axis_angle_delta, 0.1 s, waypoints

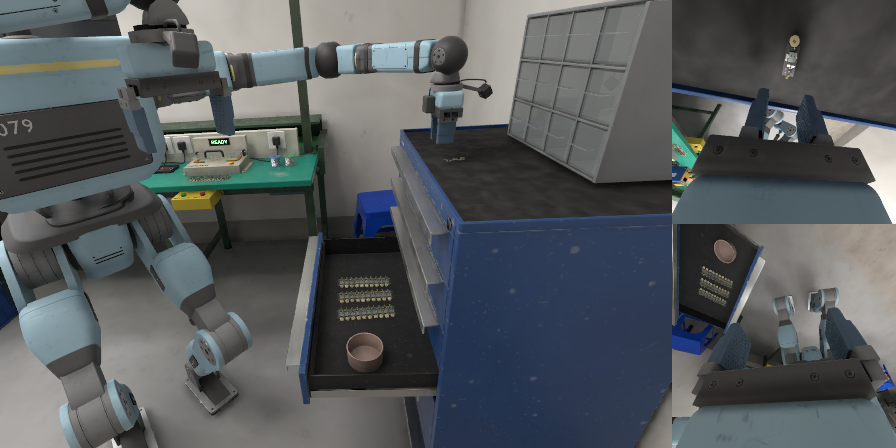R 551 88 629, 0 0 -100, 0 -100 0, 94. L 582 666 510, 0 -1 -100, 75 -66 0, 36. Camera 1016 -81 719, -66 59 -46, 69 72 -6

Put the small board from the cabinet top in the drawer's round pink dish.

right position: 0.0 0.0 0.0
left position: 1.2 1.0 -0.5; rotation: 0.09 0.00 -1.00 2.4
